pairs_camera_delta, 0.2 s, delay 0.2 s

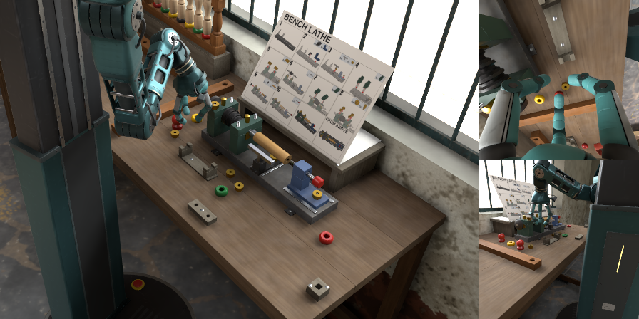R -148 -129 1659, -7 77 63, -99 -14 6, 35, tips 0 -26 153, 22 13 152, -22 13 152. Base. Camera 1093, 7 -77 -64

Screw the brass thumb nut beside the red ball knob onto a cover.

position x=-35 y=+27 z=+28 rotation rx=+1.1 ry=-13.5 rz=-11.1 grip=+1 thumb thumb_x=+0 thumb_y=+0 thumb_z=+0 index index_x=-1 index_y=+0 index_z=+0 middle middle_x=+1 middle_y=+0 middle_z=+0 | base forward=+0 left=+0 turn_left=+0.0
